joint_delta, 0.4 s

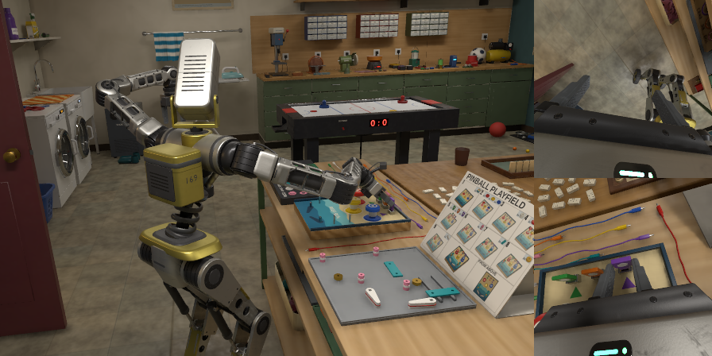R joints 60 49 -65 80 -153 73 76, 610 -414 93, 54 -46 -70, -65 -76 0, 31. L joints 21 124 -7 104 125 -97 8, 294 448 359, 0 0 -100, 0 -100 0, 110. Torso joints 365. Base. Camera -912 -1145 748, 71 63 -32, 65 -75 -3

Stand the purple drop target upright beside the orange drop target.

R487494496489489485510490 L501500499500500500500500 B500500500
